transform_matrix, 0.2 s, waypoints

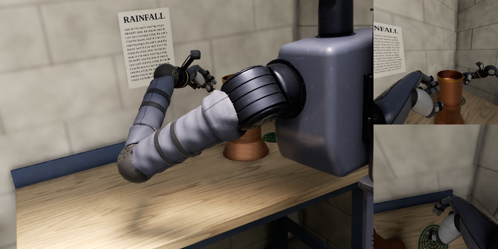R 601 -394 874, 41 55 -72, 83 -56 4, 41, tips 15 19 124, 23 75 125, 6 75 125, -10 40 66, -22 39 59. L 540 -10 1026, -8 -73 -68, -78 46 -41, 24, tips 15 -27 124, 24 -66 126, 7 -66 125, -10 -40 67, -21 -39 59. Base. Camera -479 705 1294, 82 -48 -30, -53 -84 -12
right matrix: 0.383 0.827 0.411 0.601 0.616 -0.560 0.553 -0.394 0.688 0.042 -0.724 0.874; gripper: 0.041; thumb: 0.015 0.019 0.124; index: 0.023 0.075 0.125; middle: 0.006 0.075 0.125; ring: -0.010 0.040 0.066; little: -0.022 0.039 0.059
left matrix: -0.616 -0.784 -0.079 0.540 -0.498 0.465 -0.732 -0.010 0.610 -0.412 -0.677 1.026; gripper: 0.024; thumb: 0.015 -0.027 0.124; index: 0.024 -0.066 0.126; middle: 0.007 -0.066 0.125; ring: -0.010 -0.040 0.067; little: -0.021 -0.039 0.059
base: 0.000 0.000 0.000

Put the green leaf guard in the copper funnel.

right matrix: 0.400 0.833 0.383 0.600 0.605 -0.553 0.572 -0.392 0.689 0.002 -0.725 0.839; ring: -0.010 0.040 0.065; little: -0.021 0.040 0.059
left matrix: -0.617 -0.783 -0.082 0.540 -0.497 0.468 -0.731 0.019 0.611 -0.410 -0.678 1.016; gripper: 0.025; little: -0.022 -0.040 0.059
